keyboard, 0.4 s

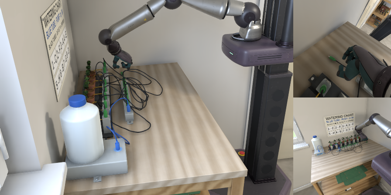R -162 580 1531, -26 93 26, 91 14 40, 11, tips 17 29 107, 18 66 108, 6 43 74, -10 40 66, -21 39 60. Base. Camera 1493, -2 44 90, 100 5 0

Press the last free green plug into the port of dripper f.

> a8 f10 w20 i1 e4 j2
